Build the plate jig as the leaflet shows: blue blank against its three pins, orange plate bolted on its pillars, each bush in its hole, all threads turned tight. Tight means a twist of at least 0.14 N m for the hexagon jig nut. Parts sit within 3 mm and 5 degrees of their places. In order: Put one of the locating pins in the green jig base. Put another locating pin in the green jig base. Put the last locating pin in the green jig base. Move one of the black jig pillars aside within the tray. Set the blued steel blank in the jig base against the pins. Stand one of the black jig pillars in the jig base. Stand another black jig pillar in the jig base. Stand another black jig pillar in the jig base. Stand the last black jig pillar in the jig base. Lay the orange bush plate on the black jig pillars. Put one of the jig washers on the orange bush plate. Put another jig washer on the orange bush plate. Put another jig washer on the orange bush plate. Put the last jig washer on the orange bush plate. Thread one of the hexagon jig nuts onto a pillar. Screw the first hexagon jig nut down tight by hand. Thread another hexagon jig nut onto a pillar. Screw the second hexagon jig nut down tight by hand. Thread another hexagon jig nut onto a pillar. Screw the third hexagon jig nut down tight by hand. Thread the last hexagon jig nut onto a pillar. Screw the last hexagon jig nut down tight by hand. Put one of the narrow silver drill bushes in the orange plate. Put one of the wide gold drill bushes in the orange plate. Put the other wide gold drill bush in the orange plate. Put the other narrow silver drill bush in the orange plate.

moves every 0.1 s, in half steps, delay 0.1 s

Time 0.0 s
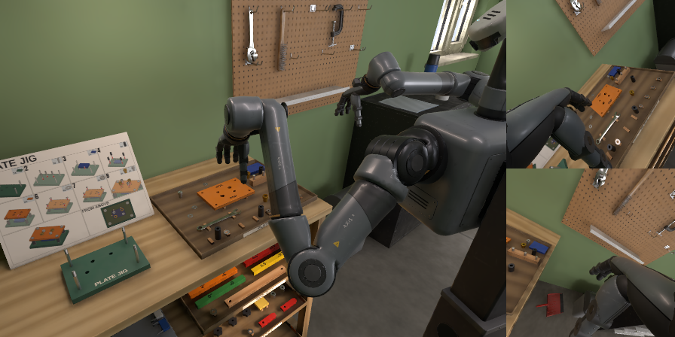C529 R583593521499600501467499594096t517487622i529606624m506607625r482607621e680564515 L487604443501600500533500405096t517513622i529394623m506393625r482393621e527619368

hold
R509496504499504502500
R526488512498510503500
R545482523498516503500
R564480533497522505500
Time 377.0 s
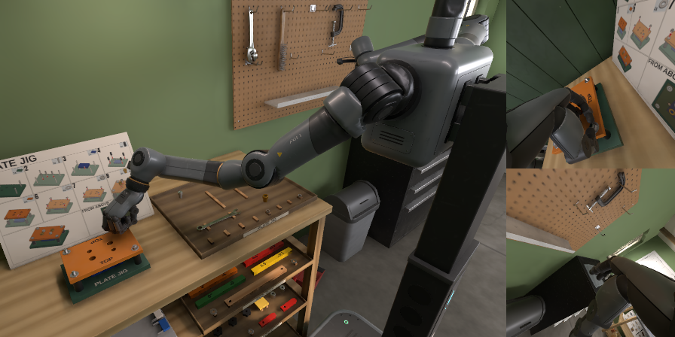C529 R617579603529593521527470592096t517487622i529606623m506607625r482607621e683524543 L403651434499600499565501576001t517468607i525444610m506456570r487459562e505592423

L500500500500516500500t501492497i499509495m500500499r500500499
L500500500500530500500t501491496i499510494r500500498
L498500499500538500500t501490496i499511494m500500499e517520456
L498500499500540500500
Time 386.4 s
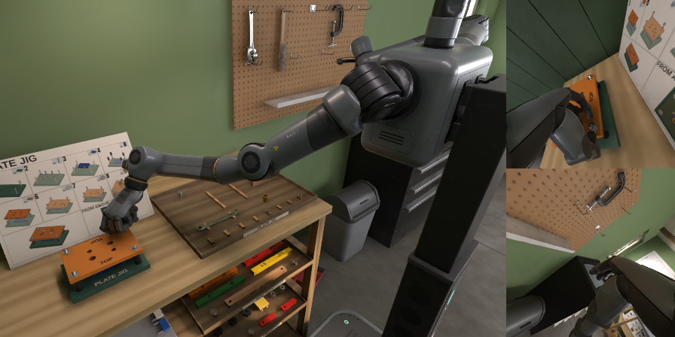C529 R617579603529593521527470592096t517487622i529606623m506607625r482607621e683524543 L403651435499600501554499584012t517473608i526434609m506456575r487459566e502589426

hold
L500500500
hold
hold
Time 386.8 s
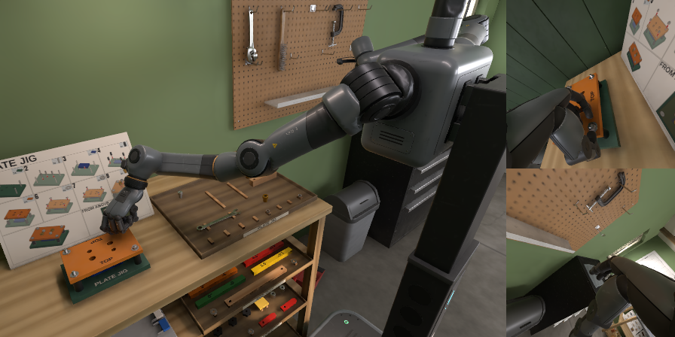C529 R617579603529593521527470592096t517487622i529606623m506607625r482607621e683524543 L403651435500600501552500585012t517473608i526434609m506456575r487459566e501588428

hold
L499502497500502500500t501498499i500502499
L501504496499506502500t501496499i500504499m500500497r500500498
L501502496499508502500t500499500i500501500m500501500r500501500
L501502498499508502500m500500501r500500501
hold
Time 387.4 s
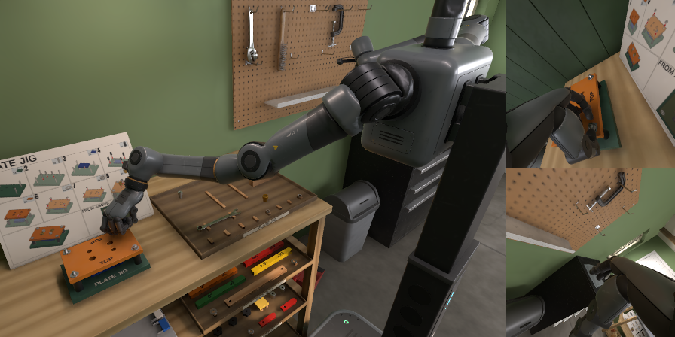C529 R617579603529593521527470592096t517487622i529606623m506607625r482607621e683524543 L403652435499600500555501583008t518471607i525437608m506456573r487460565e502589426

Li500499500
hold
Lt500495500i500505500
hold
Li499505500
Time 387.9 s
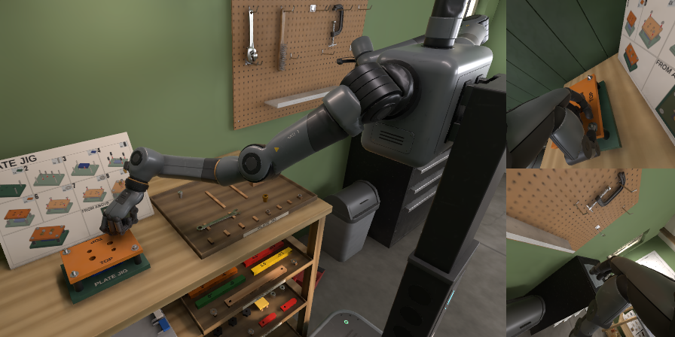C529 R617579603529593521527470592096t517487622i529606623m506607625r482607621e683524543 L403652435499600500557501582008t517471608i525437609m506456575r487459567e503590426

Lt500503500i499505500
Li499505500
Li499505500
Lt501498499i500502499
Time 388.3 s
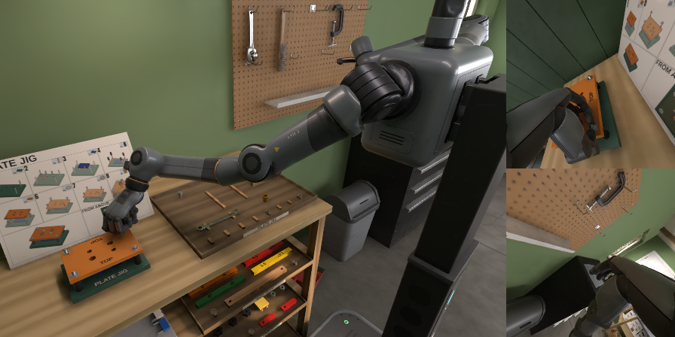C529 R617579603529593521527470592096t517487622i529606623m506607625r482607621e683524543 L403652435499600500557501582005t517471608i525444609m506456575r487459567e503590426

Lt501491496i499507495m500500497r500500497
Lt502485493i499512491
Lt502485493i499513490m500500497r500500497
Lt502484493i499516490m500500497r500500497
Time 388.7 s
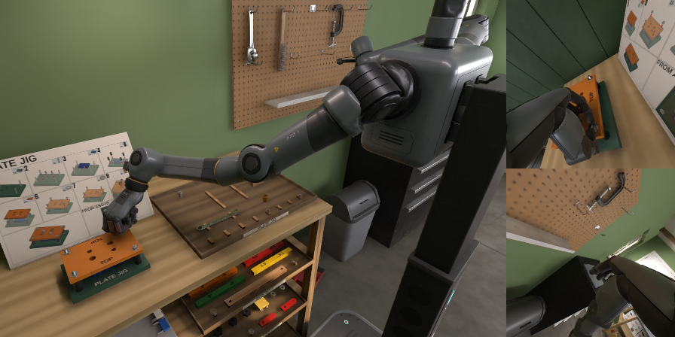C529 R617579603529593521527470592096t517487622i529606623m506607625r482607621e683524543 L403652434499600500557501582002t517469607i525445609m506456573r487459565e503590426

Lm500500497r500500497
Lm500500497r500500497
L500500500i499516489m500500497r500500497
hold
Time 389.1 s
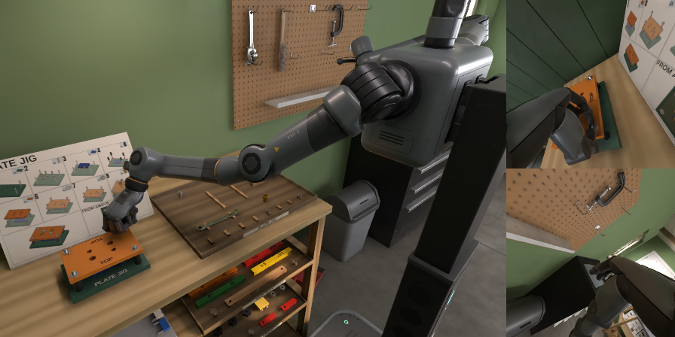C529 R617579603529593521527470592096t517487622i529606623m506607625r482607621e683524543 L403652434499600500557501582002t517468607i525445609m506456569r487459561e503590426

Lm500500497r500499497
hold
L500500500500510500500m500500497
L500500500500524500500m500499498r500499499
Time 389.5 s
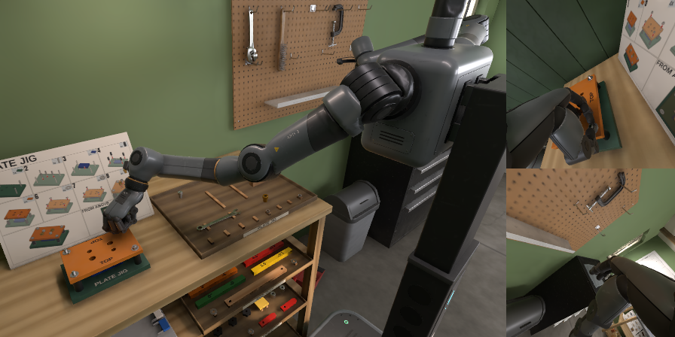C529 R617579603529593521527470592096t517487622i529606623m506607625r482607621e683524543 L403652434499600500557501582002t517468607i525445609m506456566r487459557e503590426

L498500499500534500500
L498500499500538500500
L500500500500500500500
hold
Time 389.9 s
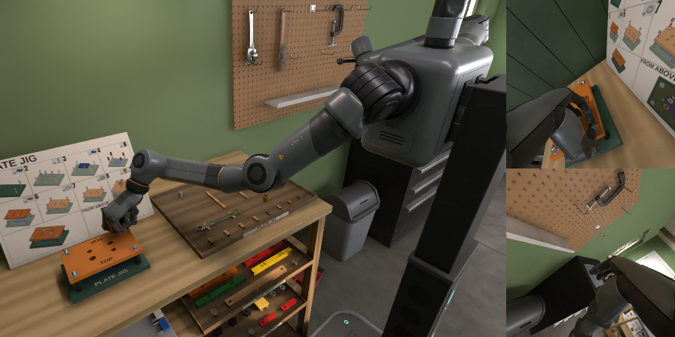C529 R617579603529593521527470592096t517487622i529606623m506607625r482607621e683524543 L403652435499600500573501568003t518469608i525445610m506455564r486458557e506595419

hold
hold
hold
L500500500500502500500
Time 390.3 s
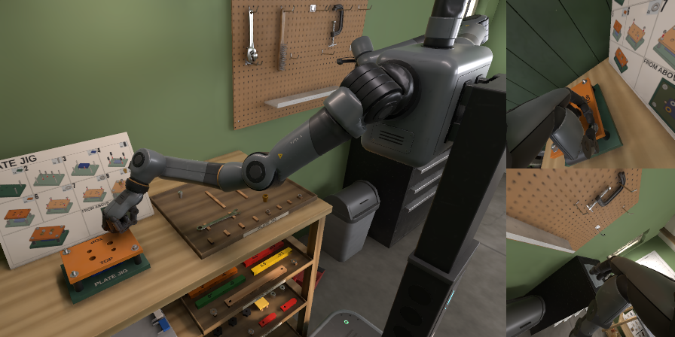C529 R617579603529593521527470592096t517487622i529606623m506607625r482607621e683524543 L403652435499600500568501573002t517469607i525445610m506455564r486458557e505593421

L500500500500514500500
L500500500500526500500
L498500499500530500500
L498500499500532500500
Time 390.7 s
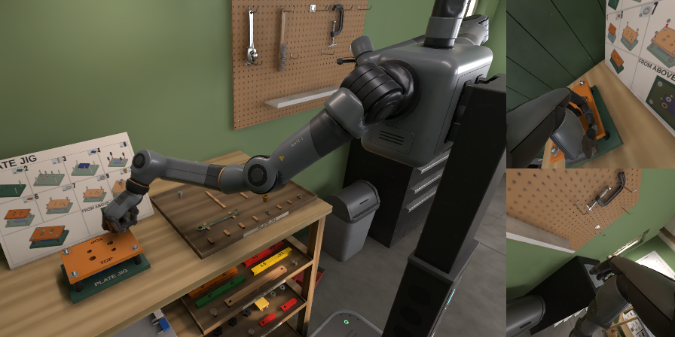C529 R617579603529593521527470592096t517487622i529606623m506607625r482607621e683524543 L403652435499600500575501567003t518469608i525445610m506455564r486458557e507595419

L498500499500532500500
L498500499500530500500
L500500500500518500500
hold
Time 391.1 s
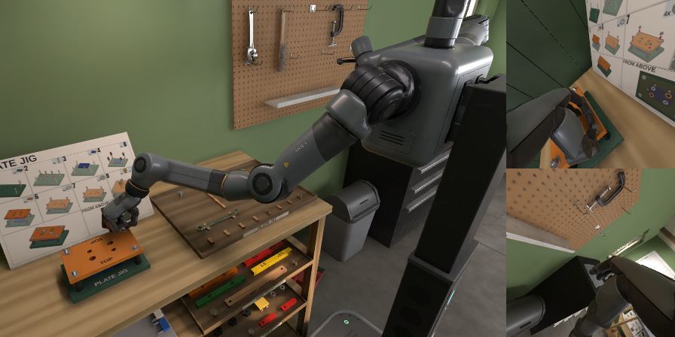C529 R617579603529593521527470592096t517487622i529606623m506607625r482607621e683524543 L403652435499600500588501548003t518469608i525445610m506455564r486458557e509597413

hold
hold
L500500500500514500500
L500500500500528500500
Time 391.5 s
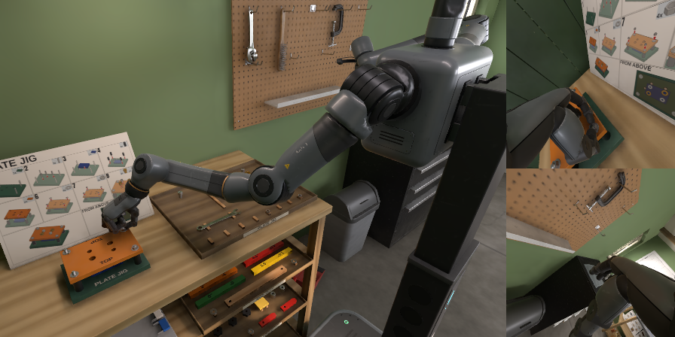C529 R617579603529593521527470592096t517487622i529606623m506607625r482607621e683524543 L403652435499600500589501545003t518469608i525445610m506455564r486458557e509598413

L500500500500532500500
L500500500500530500500
L500500500500520500500t501483492i499517487
hold
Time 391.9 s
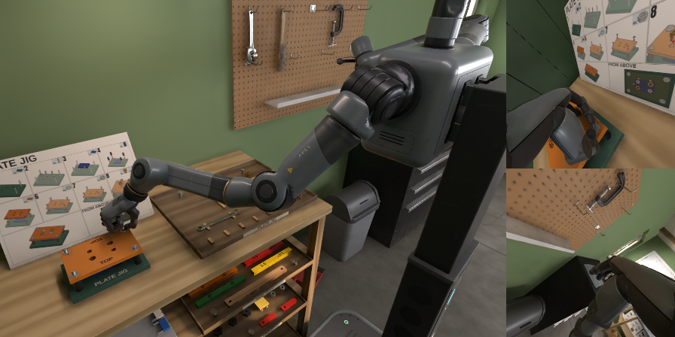C529 R617579603529593522527470592096t517487622i529606623m506607625r482607621e683524543 L402652434499600500597501525003t518469608i525445610m506455564r486458557e511599408

hold
Lt501487494i499513490
Lt501496498i500505497
Lt500501500i500499500
Lt500502500
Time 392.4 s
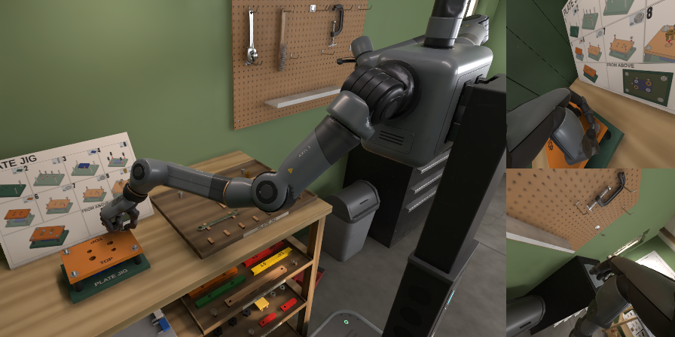C529 R617579603529593521527470592096t517487622i529606623m506607625r482607621e683524543 L402652434499600500597501524003t518469608i525445610m506455564r486458557e511599407

Lt500503500i500498500
Lt500503500i500497500
Lt500505500i501492500m500500502r500501502
Li501491499m500501505r500501505
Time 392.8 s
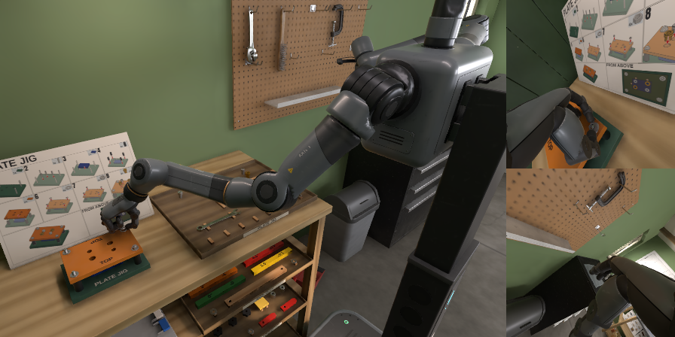C529 R617579603529593521527470592096t517487622i529606623m506607625r482607621e683524543 L403652435499600500597501524008t518472608i525442610m506455564r486458557e511599407

Lt500501500i501494499m500502507r500501505
Lt500498500m500501507r500501506
Lm500500506r500501505
hold
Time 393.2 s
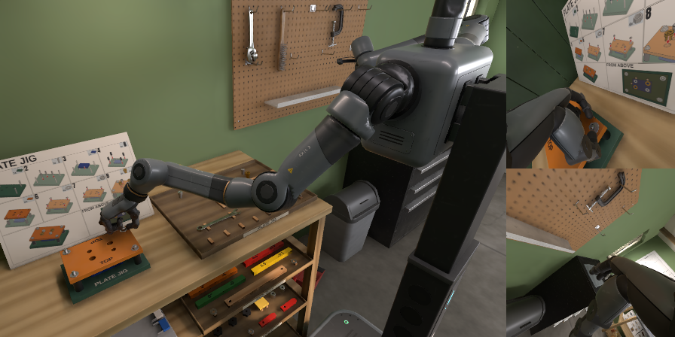C529 R617579603529593521527470592096t517487622i529606623m506607625r482607621e683524543 L403652435499600500597501524012t518474608i526434609m506457572r487459564e511599407

Lr500500502
hold
hold
L501498503500484500500t500501500
L502496504498470499500
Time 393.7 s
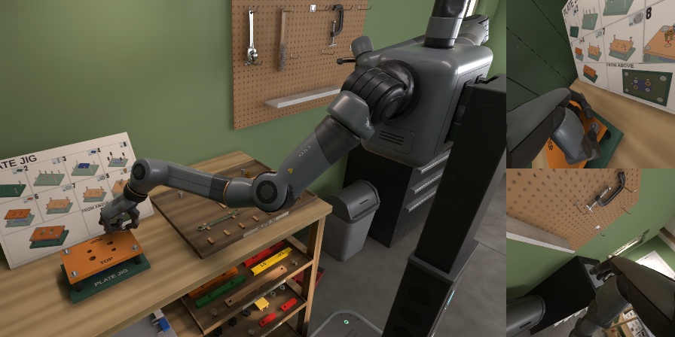C529 R617579603529593521527470592096t517487622i529606623m506607625r482607621e683524543 L403652434499600500597501525011t518473608i526434609m506456574r487460566e511599407

L502498504498464499500
L502500501498464499500
L502500501498464499500
L502500501500464500500
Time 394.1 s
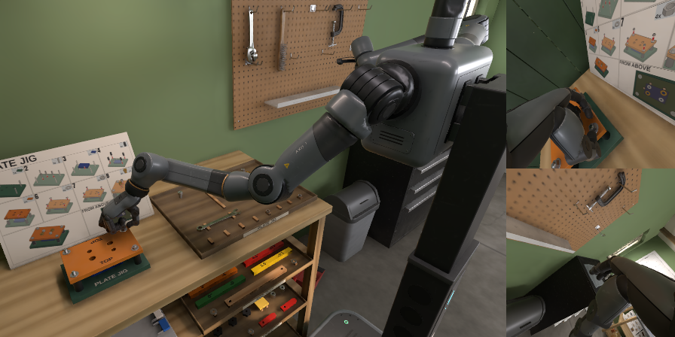C529 R617579603529593521527470592096t517487622i529606623m506607625r482607621e683524543 L403651435500600499587500549012t518474608i526434609m506456574r487460566e509597413

L502500501500464500500
L503500499498464499500
L502500501498464499500
L502502501500466500500
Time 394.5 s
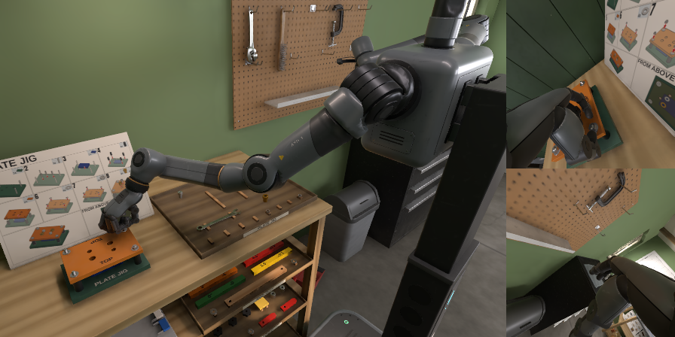C529 R617579603529593522527470592096t517487622i529606623m506607625r482607621e683524543 L403651435500600499571500571012t518474608i526434609m506456574r487460566e506594421

L502502501500470500500
L502500501498476499500
L500498500500486500500
L500500500500494500500
